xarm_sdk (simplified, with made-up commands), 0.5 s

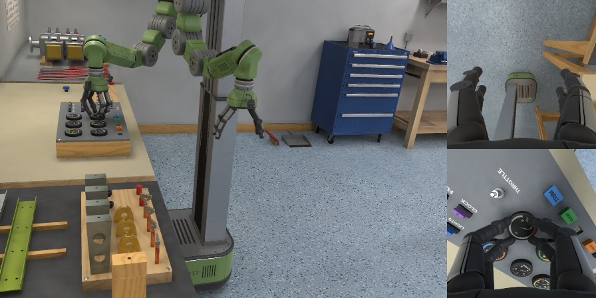R 434 165 91, 0 0 -100, -73 68 0, 27, tips 19 -24 146, 18 19 145, -18 19 145, -18 -20 144. L 6 633 169, 0 0 -100, 100 -3 0, 126, tips 18 74 147, 18 -74 147, -18 -74 147, -18 74 147. Base. Camera 486 1887 647, -30 -88 -37, -95 29 9
right.set_servo_cartesian([434.1, 164.7, 90.6, -180.0, -0.1, -132.9])
right.set_gripper_position(183)
right.move_thumb(18.7, -23.9, 145.8)
right.move_index(18.4, 19.2, 145.0)
right.move_middle(-18.4, 19.0, 144.8)
right.move_ring(-18.4, -19.5, 144.4)
left.set_servo_cartesian([6.1, 633.1, 168.5, 180.0, -0.1, 88.5])
left.set_gripper_position(850)
left.move_thumb(18.4, 74.0, 146.6)
left.move_index(18.4, -74.1, 146.5)
left.move_middle(-18.4, -74.1, 146.5)
left.move_ring(-18.4, 74.1, 146.5)
base.move(0.0, 0.0, 0.0)

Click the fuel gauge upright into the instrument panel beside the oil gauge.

right.set_servo_cartesian([432.2, 165.3, 82.7, -180.0, -0.2, -132.9])
right.set_gripper_position(281)
right.move_thumb(18.5, -28.8, 146.9)
right.move_index(18.4, 26.6, 147.0)
right.move_middle(-18.4, 26.5, 146.9)
right.move_ring(-18.4, -27.5, 146.7)
left.set_servo_cartesian([4.3, 633.0, 168.2, 179.9, 0.0, 88.5])
base.move(-0.3, 0.0, 0.0)
